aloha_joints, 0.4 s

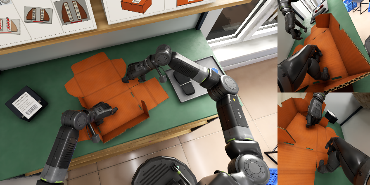R joints 86 41 -62 78 99 -67 -33, 613 -161 892, 6 13 -99, 43 89 14, 29, tips 16 16 107, 16 78 107, 6 43 74, -10 40 66, -21 39 59. L joints 97 30 -85 81 110 -63 -42, 549 44 849, 1 0 -100, -5 100 0, 29, tips 16 -16 107, 16 -77 107, 6 -44 74, -9 -40 66, -21 -39 59. Torso joints 176. Base. Camera 308 65 1652, 29 -26 -92, -61 -79 3
[1.686, 0.528, -1.484, 1.418, 1.916, -1.106, -0.726, 0.30, 0.016, -0.016, 0.107, 0.016, -0.077, 0.107, 0.006, -0.044, 0.074, -0.009, -0.040, 0.066, -0.021, -0.039, 0.059, 1.501, 0.717, -1.082, 1.361, 1.734, -1.174, -0.579, 0.31, 0.016, 0.016, 0.107, 0.016, 0.078, 0.107, 0.006, 0.043, 0.074, -0.010, 0.040, 0.066, -0.021, 0.039, 0.059, 0.176, 0.000, 0.000, 0.000]

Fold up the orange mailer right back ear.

[1.656, 0.525, -1.494, 1.406, 1.914, -1.092, -0.745, 0.35, 0.017, -0.014, 0.107, 0.014, -0.083, 0.110, 0.006, -0.044, 0.074, -0.009, -0.040, 0.066, -0.021, -0.039, 0.059, 1.446, 0.693, -1.095, 1.205, 1.775, -1.152, -0.773, 0.31, 0.017, 0.017, 0.107, 0.016, 0.078, 0.107, 0.006, 0.043, 0.074, -0.010, 0.040, 0.066, -0.021, 0.039, 0.059, 0.176, 0.000, 0.000, 0.001]
